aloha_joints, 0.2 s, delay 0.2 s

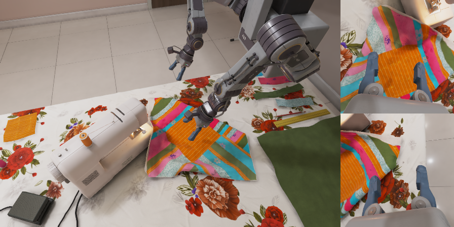R joints 114 20 56 122 53 26 172, 398 -84 154, 53 13 -84, 24 -97 0, 72. L joints 138 16 4 126 9 21 168, 413 250 154, 54 0 -84, 0 -100 0, 72. Torso joints 318. Base. Camera 566 673 841, -11 -60 -80, -98 19 -1
[2.416, 0.284, 0.067, 2.207, 0.150, 0.370, 2.939, 1.00, 1.987, 0.348, 0.981, 2.122, 0.926, 0.450, 3.005, 1.00, 0.318, 0.000, 0.000, 0.000]

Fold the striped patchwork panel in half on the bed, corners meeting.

[2.381, 0.317, 0.038, 2.094, 0.118, 0.307, 2.887, 1.00, 1.859, 0.324, 1.126, 2.012, 1.086, 0.479, 3.037, 1.00, 0.318, 0.000, 0.000, 0.000]
